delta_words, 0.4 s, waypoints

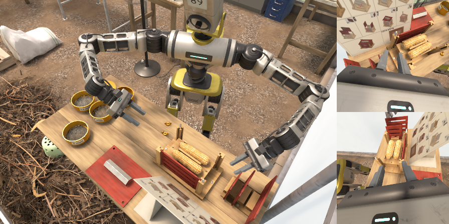R -107 722 534, 77 57 -28, -34 0 -94, 48. L 263 782 349, -69 70 -18, -25 1 97, 26. Base. Camera 1012, 1 79 62, 100 -1 0

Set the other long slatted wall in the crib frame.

R right 0 L right 114 down 34 near 26 ccw 26 B500500500
